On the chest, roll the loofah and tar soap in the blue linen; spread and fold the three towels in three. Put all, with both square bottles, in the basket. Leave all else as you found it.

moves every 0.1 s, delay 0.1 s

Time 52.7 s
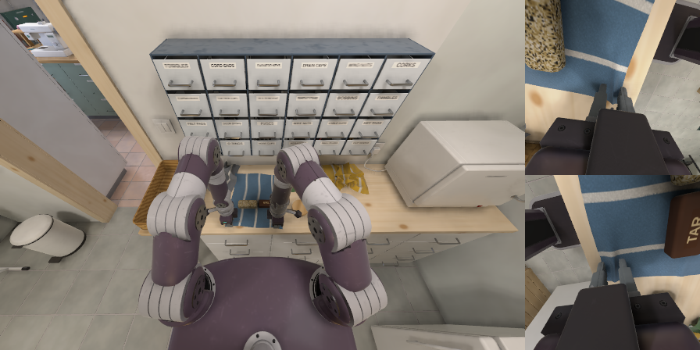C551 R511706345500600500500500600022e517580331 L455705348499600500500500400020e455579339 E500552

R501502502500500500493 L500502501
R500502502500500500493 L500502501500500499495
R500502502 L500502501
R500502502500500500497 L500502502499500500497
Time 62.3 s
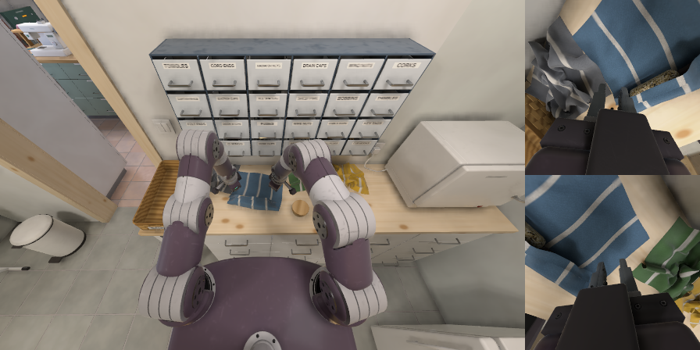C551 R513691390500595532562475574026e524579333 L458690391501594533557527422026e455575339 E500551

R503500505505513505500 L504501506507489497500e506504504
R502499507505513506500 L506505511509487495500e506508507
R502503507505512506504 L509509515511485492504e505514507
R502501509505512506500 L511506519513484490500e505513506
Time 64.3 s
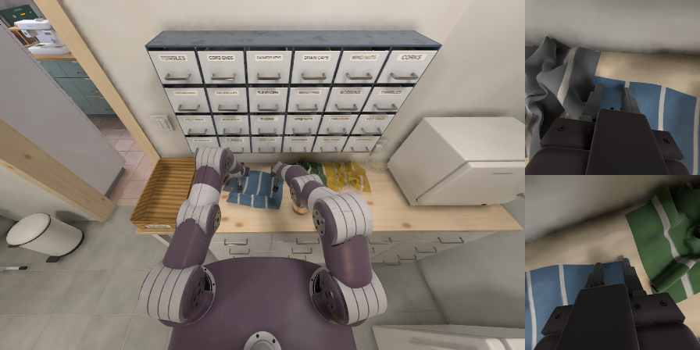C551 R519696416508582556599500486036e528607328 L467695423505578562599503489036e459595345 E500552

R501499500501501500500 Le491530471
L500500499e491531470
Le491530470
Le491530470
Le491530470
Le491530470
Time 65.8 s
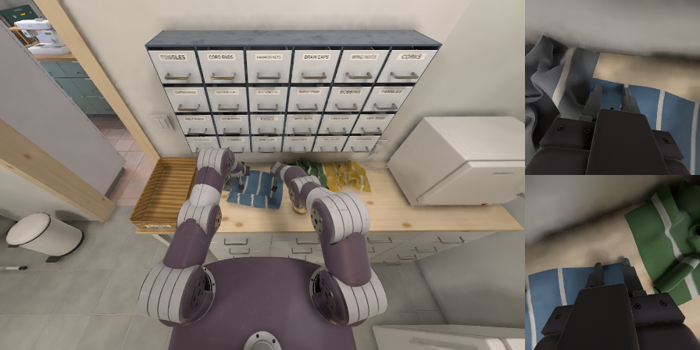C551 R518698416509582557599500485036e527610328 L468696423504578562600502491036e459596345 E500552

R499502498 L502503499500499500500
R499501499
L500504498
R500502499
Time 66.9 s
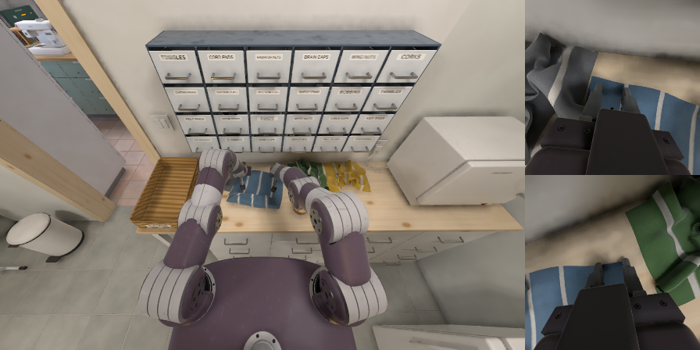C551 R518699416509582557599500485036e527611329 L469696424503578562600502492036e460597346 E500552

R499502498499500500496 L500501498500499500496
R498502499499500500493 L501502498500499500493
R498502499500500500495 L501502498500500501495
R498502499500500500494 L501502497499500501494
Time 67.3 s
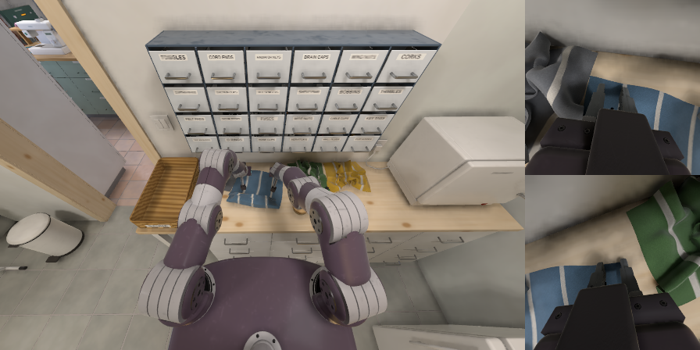C551 R517699416509582557599500485027e527611329 L469696424503578563600502493027e461597346 E500552

R498502499 L502502498
R498502499500500500495 L502502498500500500495
R498502499
R498502498499500500496 L501502497499501500496
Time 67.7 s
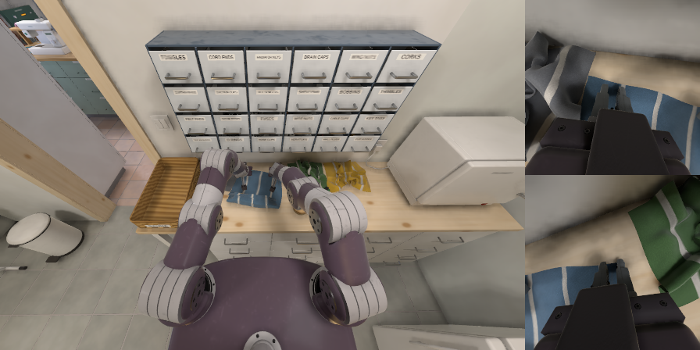C551 R516699416509582557599500485018e526611329 L470697424502578563600502493018e462597346 E500552

R498502498 L502502498
R498502499500500500496 L502502498500500500496
R498502499 L502502498
R498502499500500500497 L502502498500500500497
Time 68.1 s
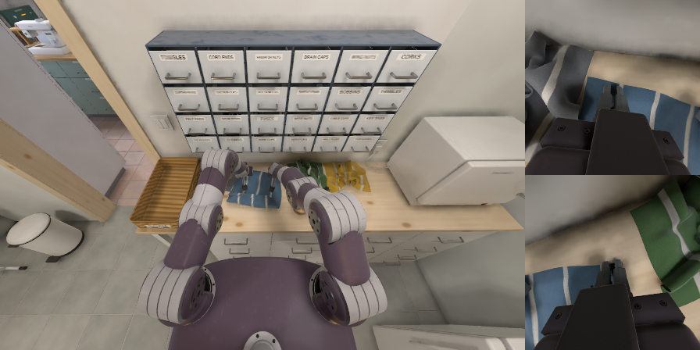C551 R515699416509582557599500485010e526611329 L471697424503578563600502493009e462597346 E500552

R498502499 L502502498
R498502499499500500497 L502502498499500500497
R498502499 L502502498
R498502499 L502502498
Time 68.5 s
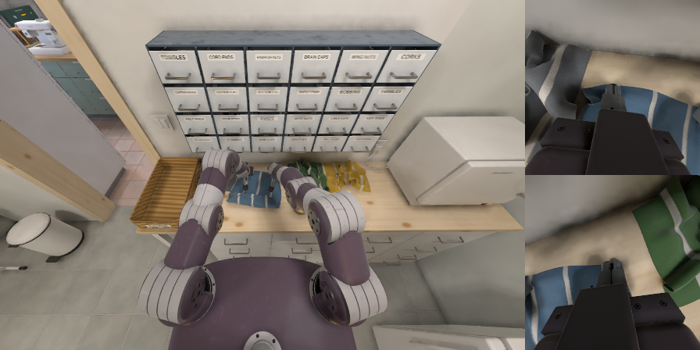C551 R514699417509582557599500485006e525612329 L472697424503578562600502493001e463597346 E500552

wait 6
R500502499
hold
hold
hold
Le501502502
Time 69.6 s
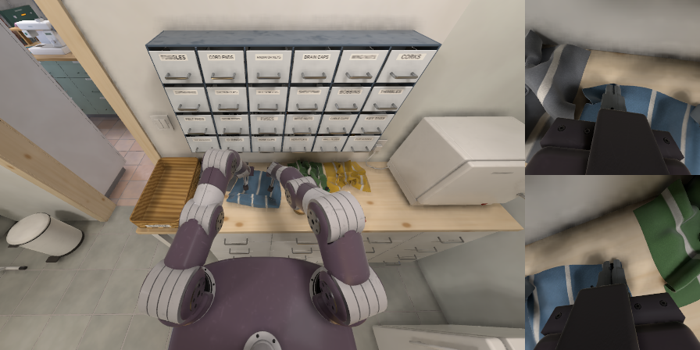C551 R514699417509582557599500485006e525612329 L472697424503578562600502493001e463597346 E500552

Le501502502
Le501503501
R500502498 L500502498e499502500
Le499502500
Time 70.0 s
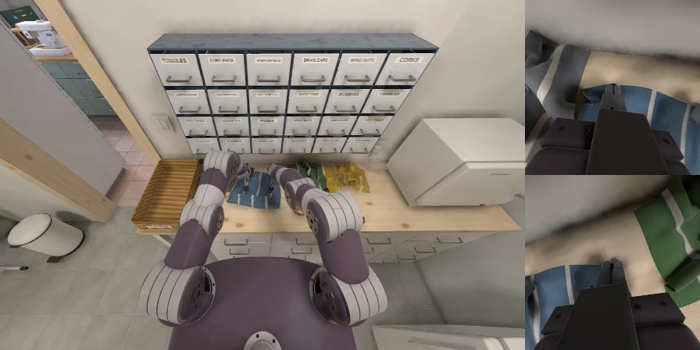C551 R514701417509582557599500485006e525614329 L472699424503578562600502493001e463599346 E500552

Le500502500
Le500502500
Le500502500
L500501498e500502500
Le495524476
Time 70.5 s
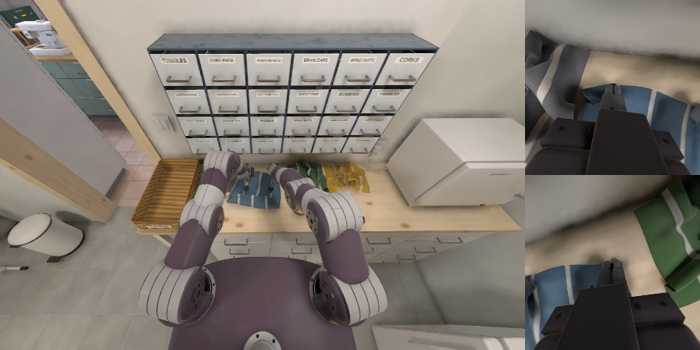C551 R514700417509582557599500485006e525613329 L473698424503578562600502493001e463599346 E500552

L500501499500500500500e495525474
Le494527473
Le494528471
Le493529470
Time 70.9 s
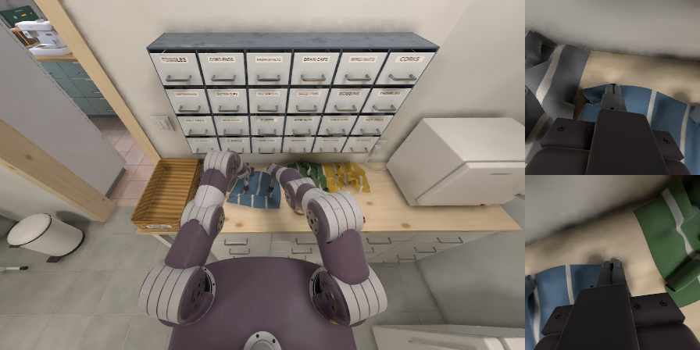C551 R514700417509582557599500485006e525613329 L473698424503578563600502493001e463599346 E500552

Le493531468
Le493533467
Le492535465
Le492537463
R500499497 L499498497501500500500
R500495495 L499494495
R499487491 L499487492
R498480486 L499481487500501500500
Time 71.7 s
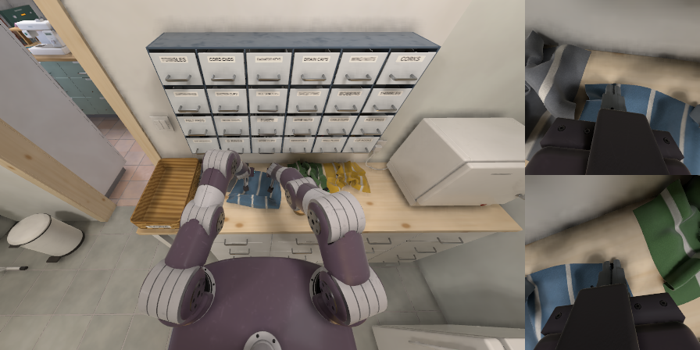C551 R514699415509582556599500485006e525612328 L473697422503578563600502493001e463597344 E500552

R498476483 L498477484
R498477482500500500500 L497477482500501500500
R497478483 L498479482499503500500
R497479482 L498480481498504500500e496474494
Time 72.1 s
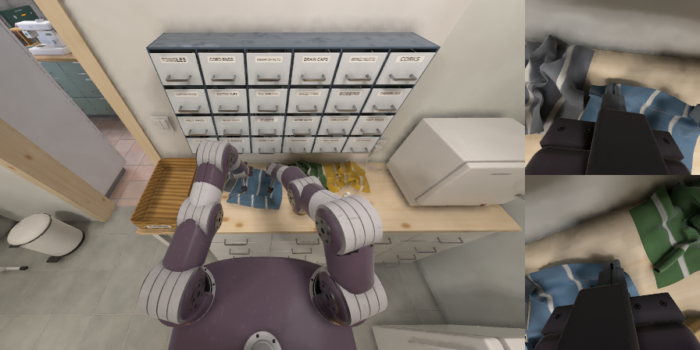C551 R512689408509582557599500485006e525603322 L472687416504577563600502491001e463587342 E500552

R497480480 L497480480497504500500e498474493
R497481479 L497480479497503500500e498475492
R497482478499500500500e500479487 L497482478496503500500e498477491
R497481478498500500500e499474490 L497482477495502500500e497477490
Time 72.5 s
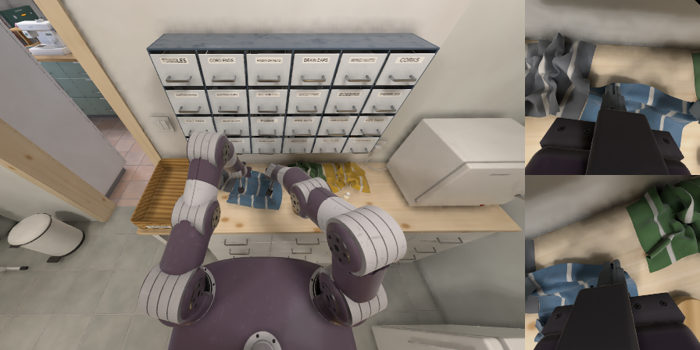C551 R511682400509582557599500485006e526595315 L471680407506580560599503487001e462576338 E500552

R496483476495500500500 L497484476494501500500
R496484475493500501500 L496484475492500500500
R496486473492500502500 L496486474491500500500
R496488472491500502500e499473497 L496488474491500501500e497482489
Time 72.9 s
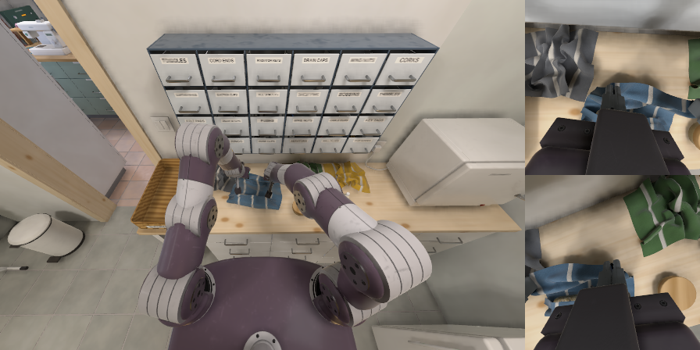C551 R510675390508586551599500485006e526584310 L470673397506586552599502486001e460566333 E500552

R496491473490500501500 L496491473491500502500
R496494474490500501500 L497494474491500501500e498489489
R495496473490500502500 L495496473490500502500e498491491
R495496471489500502500 L495495465487500502500
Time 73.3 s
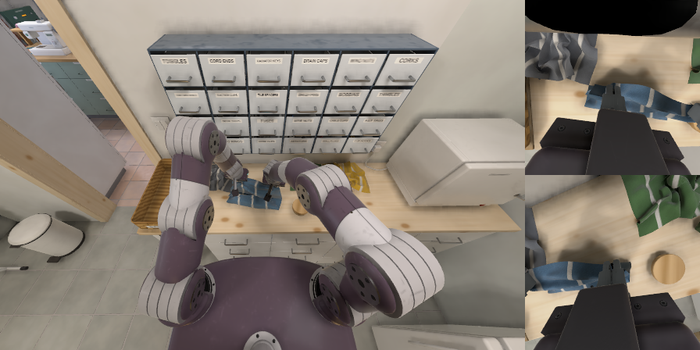C551 R508672379506592539599500485006e526574307 L468670389503590543599503486001e459559329 E500552

R495497469488500502500 L496495455483500501500
R495498470489500502500 L499497447481500500500
R496502470490500501500 L502501443480501499500
R496506471490500501500 L503506448483501498500
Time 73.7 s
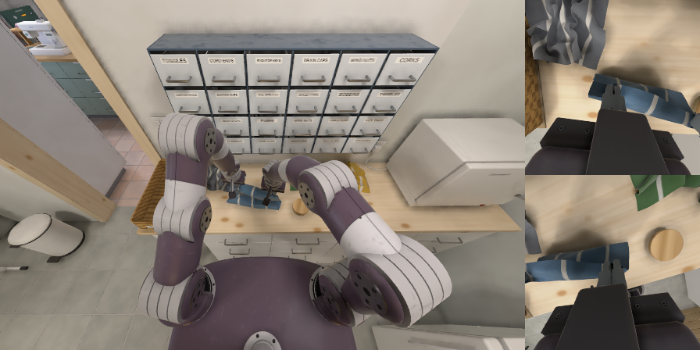C551 R506671366504597524599500485005e526569305 L464669377499596529599505487001e459556325 E500552

R496511472491500502500 L499511465489501500500
R496515474492500502500 L495516473491500501500
R496517476494500501500 L496517476493500501500
R496518478495500501500 L497518478495500501500
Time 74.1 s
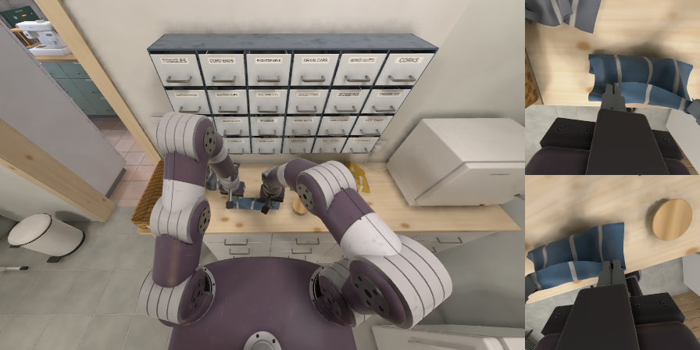C551 R504677355502599512599500485005e525569304 L464675361500599512599502485001e459555325 E500552

R497519481497500501500 L497519480497500501500
R498522483497500501500 L497521483498500500500
R498520487 L498520487498500500500
R499515492 L499515491
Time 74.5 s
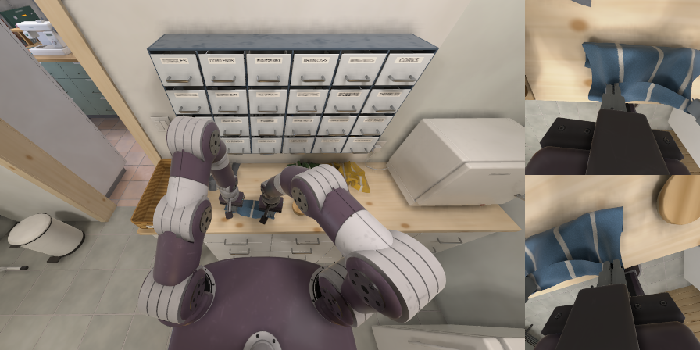C551 R503686347501600507599500485005e523572306 L463684354499600507599502485001e460560329 E500552

R500509495500500500500 L500509494
L500503497
hold
R500499499
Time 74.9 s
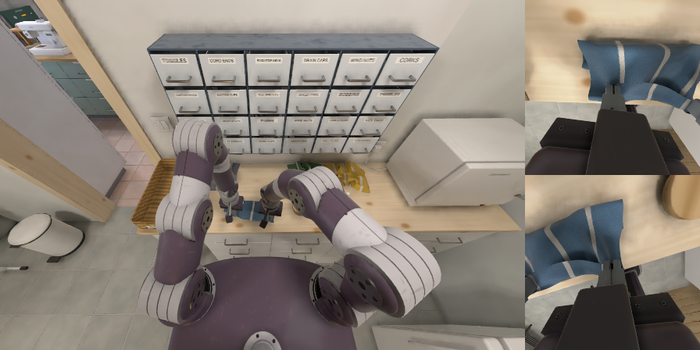C551 R503689346501600507599500485005e522575306 L462688352499600507599502485001e460563332 E500552

hold
hold
R500502499 L500502498
R500505498 L500505497
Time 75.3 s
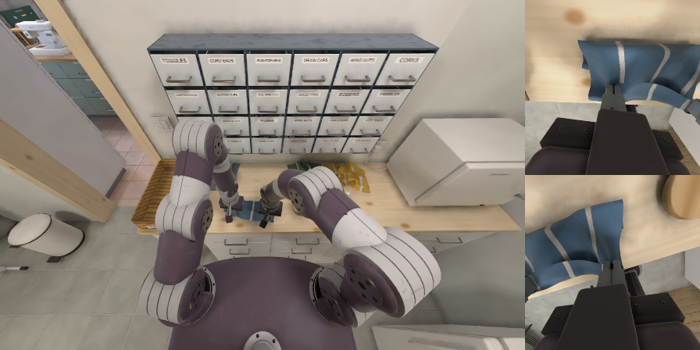C551 R503690346501600507599500485005e522575306 L462688352499600507599502485001e460563332 E500552

R500509497 L500509495499500500500
R500513496499500500500 L499512494
R499515495 L499514493
R499514496 L499514494500500501500
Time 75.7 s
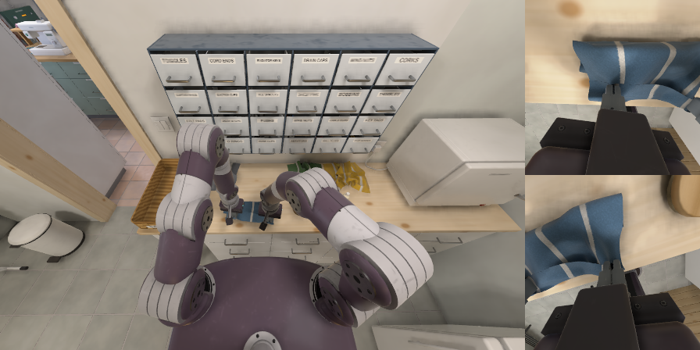C551 R503694345502600506599499485005e521578308 L462692351499600505599502485001e460566334 E500551

R500509496 L499510494
R500505497499500501500 L500505496
hold
L500500498
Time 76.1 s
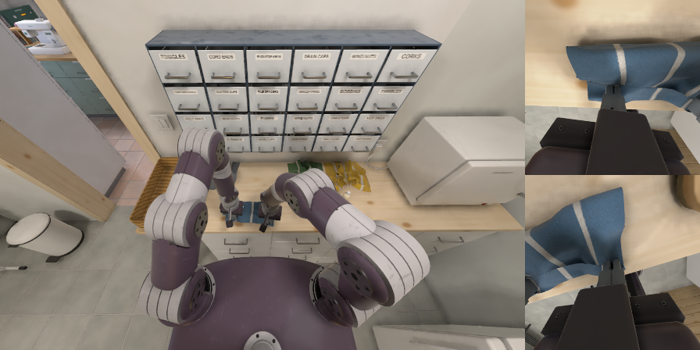C551 R502696343501600505599500485005e520579309 L462694349498600505599503485001e461569333 E500552

hold
hold
R500500499501500500525 L500500498500500500529
hold
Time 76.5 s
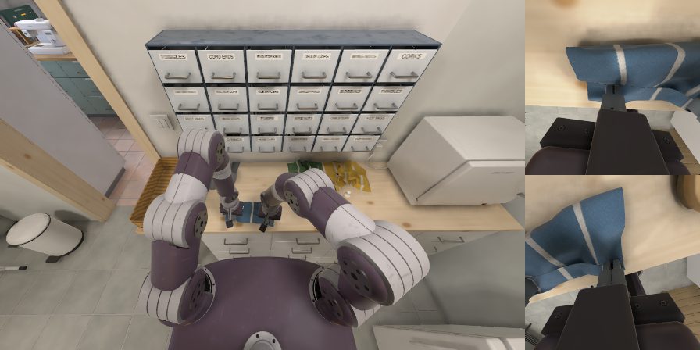C551 R502696344501600505599500485005e520579309 L462694349498600505599503485004e461569332 E500552

R500499499500500500500 L500499499
hold
hold
hold
hold
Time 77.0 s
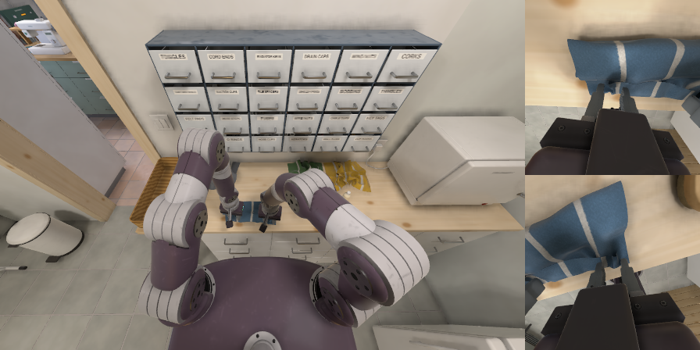C551 R502696344501600505599500485030e520579308 L462694349498600505599503485030e460569332 E500552

hold
L501500499
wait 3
R501494498499500500500 L500493499499500500500
R501488497498500500500 L499488498498500500500e501488508
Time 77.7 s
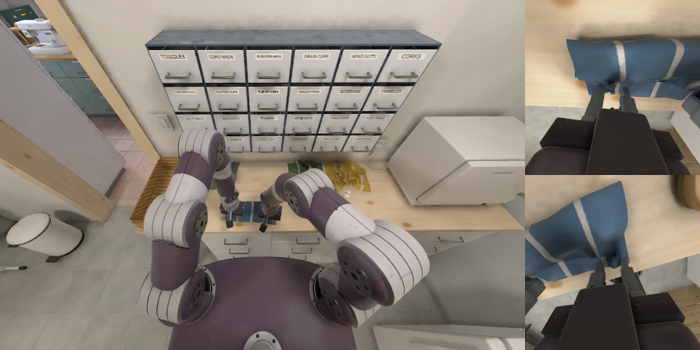C551 R502696343501600505599500485030e521579308 L462694349498600505599503485030e461568333 E500552

R501482497497500500500 L499484497497500501500
R501480497496500501504 L499482498496500501504
R502484498 L499485497
R502488499499499500503 L500489498499501499504
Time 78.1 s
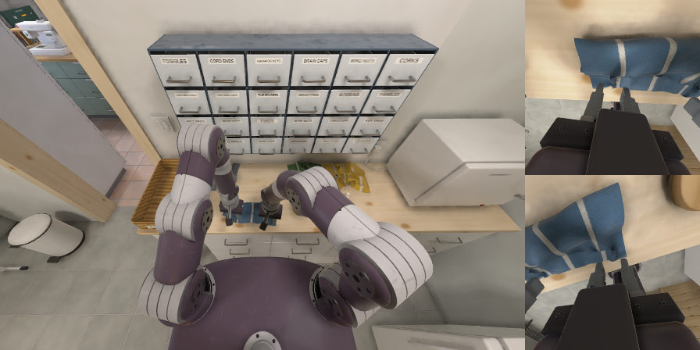C551 R503691343500600500599500485034e522575307 L462690348497600500599503485034e460564332 E500552

R502491499500498500500 L499491499500502499500
R502492500500497500504 L498492499500503500504
R502493500500496501500 L498493500500504500500
R502493500500495501504 L499493501500505499503
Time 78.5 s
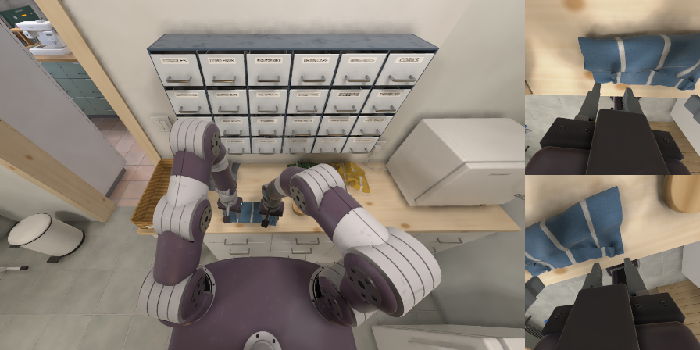C551 R504687343500600500599500489042e523573306 L461686348498600500598502482042e459562331 E500552

R502494501500494501500 L499493501500506499500
R502494501500493501504 L499494501500507499504
R502494501501492501500 L499495501500508499500
R502495501501491501504 L498495501500509499504
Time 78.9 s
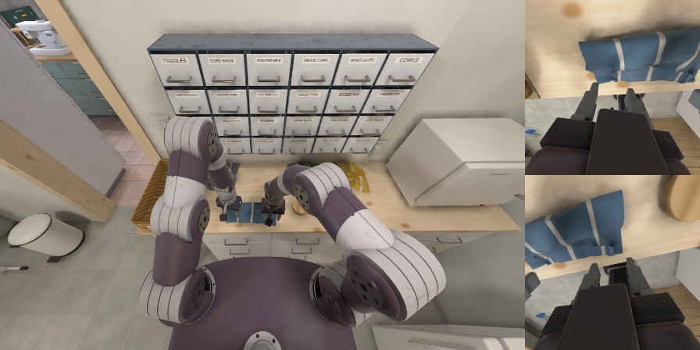C551 R504685343498600500600502498050e525571306 L460684349500600500596500472049e458560329 E500552

R502496501501490502500 L498495502500510498500
R502496502500490502503 L499495502501510498504
R502496503500489502500 L499496503501511498500
R503496503501488502504 L499497503500512498504
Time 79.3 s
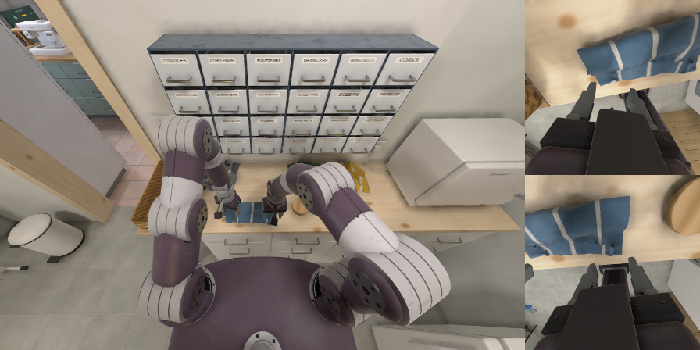C551 R505684344495600501599505512057e526571306 L460682350502600500591498460057e456559329 E500552

R503497503501487502500 L499497503500513498500
R502497503501486502504 L499497503501514498503
R502498503502485503500 L498497504501515497500
R503498504502484503500 L498498504501515497500
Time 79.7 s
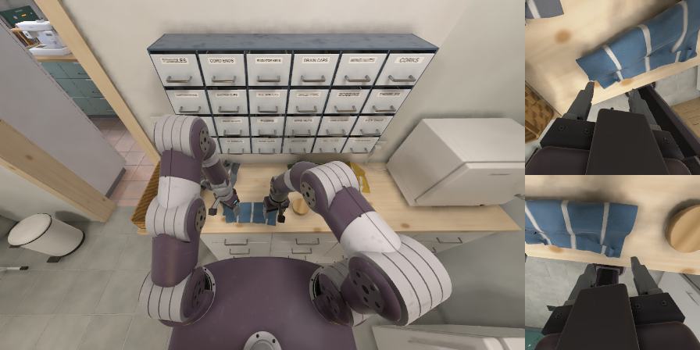C551 R506682346491600501594508534065e528570306 L459681352506600500580495440064e453558329 E500552

R503498505501484503500 L499499505502516497500
R503498505501484503505 L499499505502517497506
R502499503502487502500 L499499504501513498500
R501499502501491501500 L500499502501509498500
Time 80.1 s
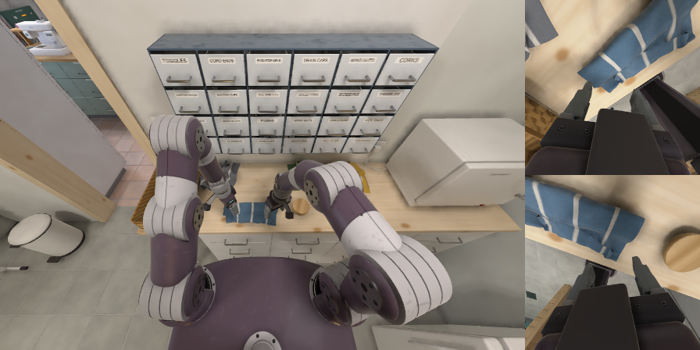C551 R507682349487599500582511556070e530571307 L458680355510599500563494422070e451559329 E500552

L500499500
R501499499500499500500
hold
R500500499
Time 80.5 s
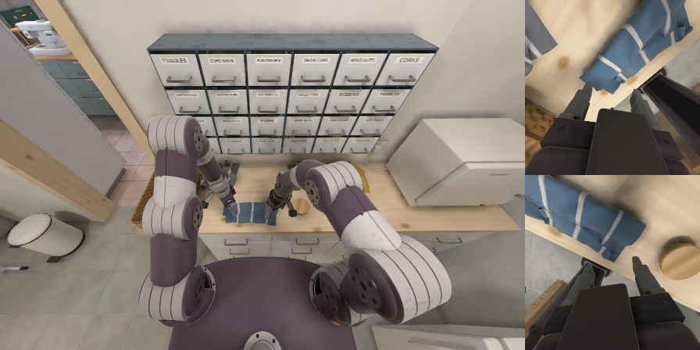C551 R508682349486599500579511561070e530571307 L458680355512599500558493419070e451559330 E500552

hold
L500499499500501500500
R500499500501498500500 L500499500500502500500
R500499501501496501500 L501499500500503500500
R498500503501492501500 L502500501501506499500
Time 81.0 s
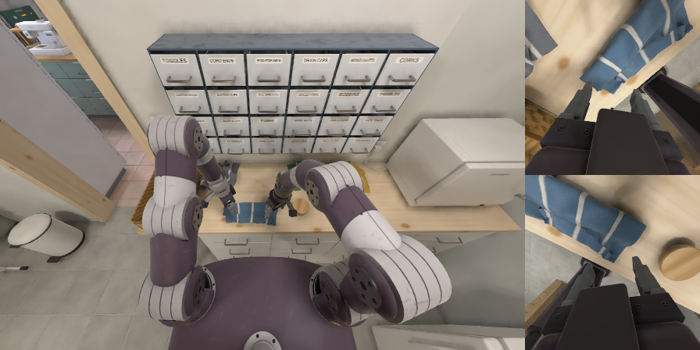C551 R508682350486599500577511563070e530571307 L458680355512599500556493417070e451559330 E500552

R497501505502488501500 L502501503502509499500
R496501506503486501500 L502502504502510499500
R496501506503486501500 L503502503501510499495
R496502506502487501500 L503502502501510499500
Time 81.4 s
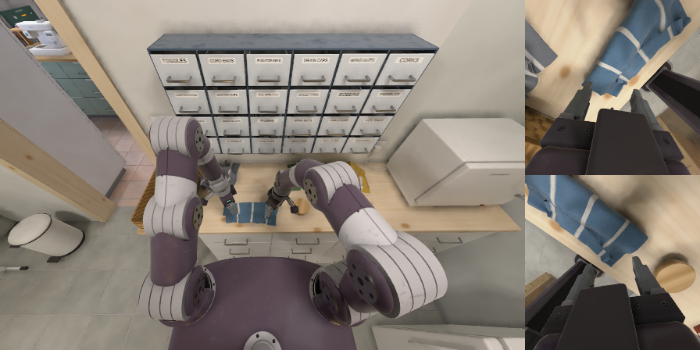C551 R506683353484599500563510577070e530573309 L459681357513599500543494410069e451561331 E500552

R495503506502487501500 L503503503502509499500
R494504507503487501500 L504504504502509499500
R494504507503487501500 L504504503501509499500
R494504506502487501500 L504504503501509500500
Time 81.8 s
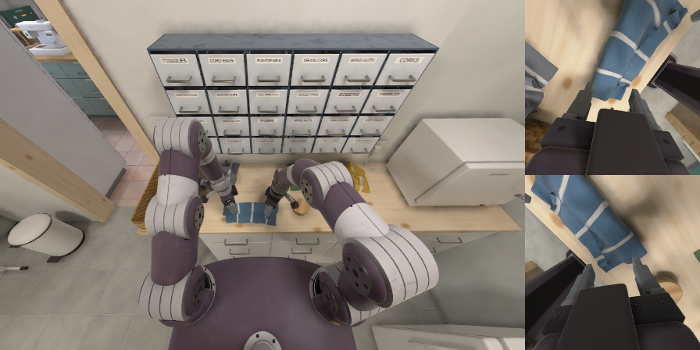C551 R504685355483599500548508587070e529576311 L461683359515599500531495405065e451562332 E500552

R494504506502486500500 L504504503502509500500
R494505506503486500500 L504505503502509500500
R493505506503487501500 L504506503501508500500
R492506506503487501500 L505506503501508500500
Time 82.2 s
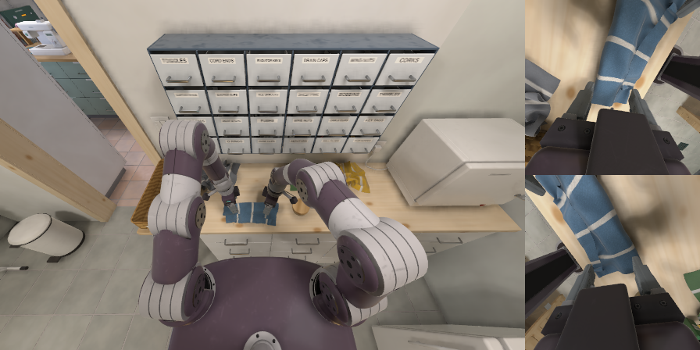C551 R500687359483599500526505596070e527580314 L463686361515599500516497401065e453565334 E500552

R492507507503487500500 L505507503502508499500
R492508507503486500500 L505509503502508499500
R491509506503487500496 L505509502501507500495
R492508504502490500500 L505507502501506500500
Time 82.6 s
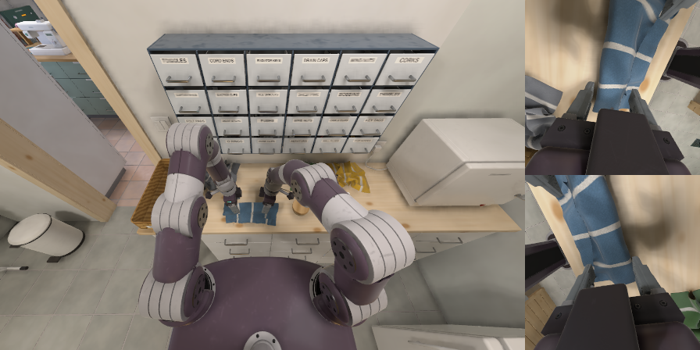C551 R497691362483599500508502600070e525583316 L465689362515599500506499400063e453568336 E500552

R495505503501494500500 L503505501501504500500
R498501501501497501500 L502502500
hold
hold
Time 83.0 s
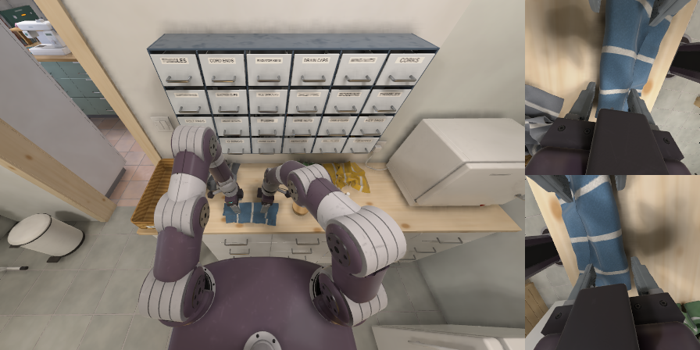C551 R495693363483598500499500600066e523586318 L466691363515599500501500400060e455571337 E500552

R500499499
hold
hold
L500499499
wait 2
R500502499 L500501498
R499505499 L499504497500500500504
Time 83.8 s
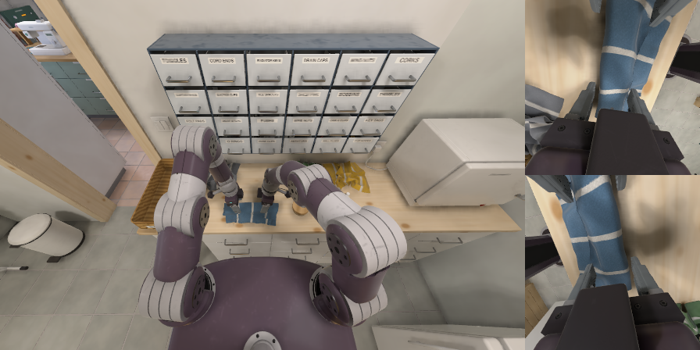C551 R495693363482598500500500600066e523586318 L466691363515599500501500400060e455570337 E500552

R498508499 L499509496
R499512499 L499512496
R499514499 L500513497
R500513499 L500513498
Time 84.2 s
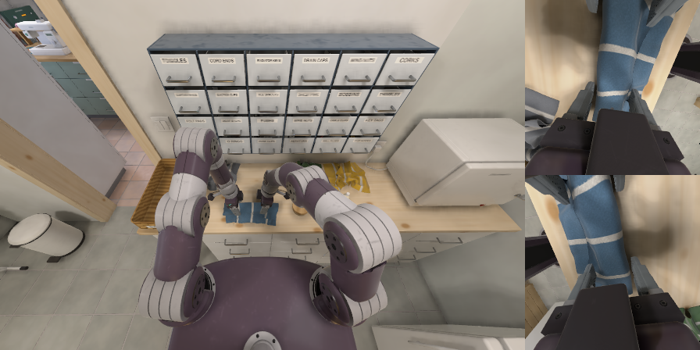C551 R494698363482598500500500600066e522590319 L465696362515599500501500400064e455575339 E500552

R500510499 L500510498
R500506499 L500506499
hold
R501500499
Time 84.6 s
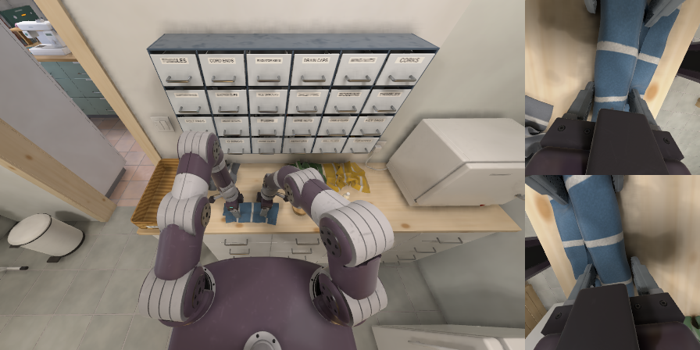C551 R494701363482598500500500600066e522592320 L465700362515599500501500400064e455577340 E500552

hold
hold
R500499499500500500497 L500499499500500500497
hold
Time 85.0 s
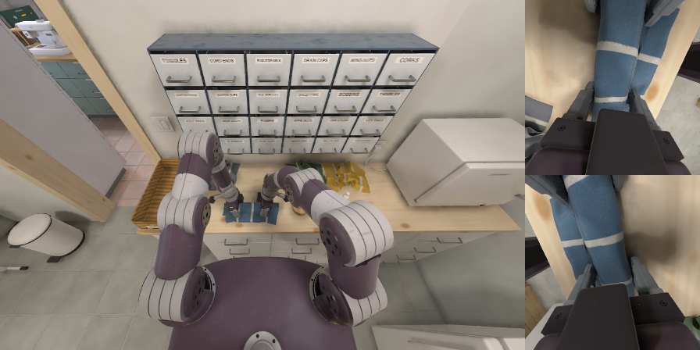C551 R494702363482598500500500600064e522593320 L465700362515599500501500400063e455577340 E500552

R500499499500500500497 L500500499500500500497
hold
R500499499500500500497 L501499499500500500497
hold
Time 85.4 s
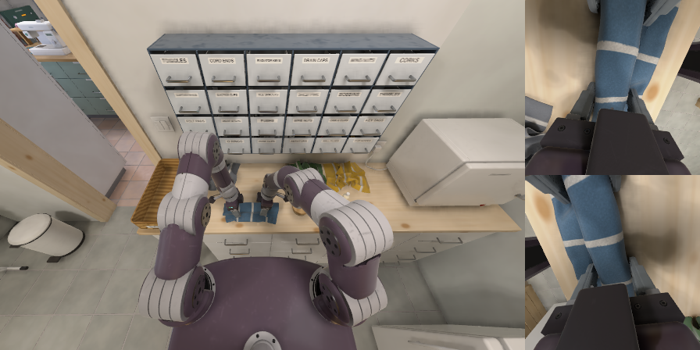C551 R494702363482598500500500600057e522592320 L465700362515599500501499400056e455578340 E500552

R501499499500500500497 L500499498501500500497
hold
hold
hold
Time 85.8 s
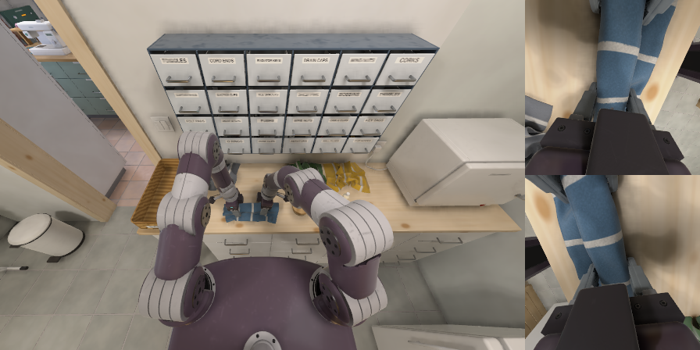C551 R494702363482598500500500600054e522592320 L465700361515599500501500400053e455577340 E500552

R500500499500500500497 L500500499500500500497
hold
R500499499500500500497 L500499499500500500497
hold
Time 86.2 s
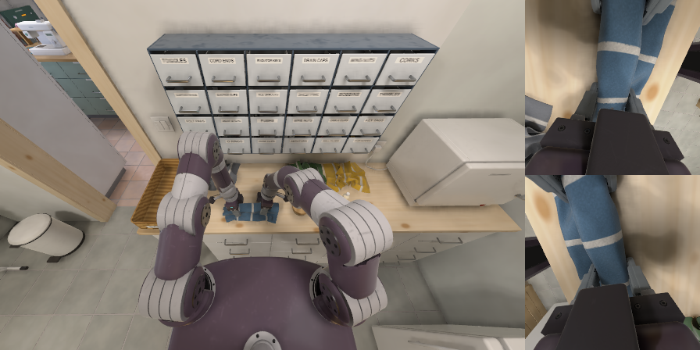C551 R494702363483598499500500600048e522593321 L465700362515599500501500400048e455577340 E500552

hold
hold
R500499499501500500497 L501500499500500500497
hold
R501500499500500500497 L500499499500500500497
